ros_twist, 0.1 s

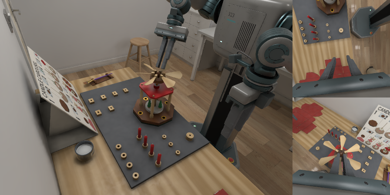R 526 -41 259, 46 27 -84, 50 -87 -1, 13. L 520 331 224, 1 0 -100, -100 -1 -1, 45. Base. Camera 952 495 622, -44 -65 -62, -85 52 6

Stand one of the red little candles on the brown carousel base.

right_twist: {linear: {x: 0.113, y: 0.019, z: 0.064}, angular: {x: 0.02, y: -0.02, z: 0.40}}
right_gripper: {position: 0.013}
left_twist: {linear: {x: 0.000, y: 0.000, z: 0.000}, angular: {x: 0.00, y: 0.00, z: 0.00}}
left_gripper: {position: 0.045}
cmd_vel: {linear: {x: 0.000, y: 0.000}, angular: {z: 0.00}}
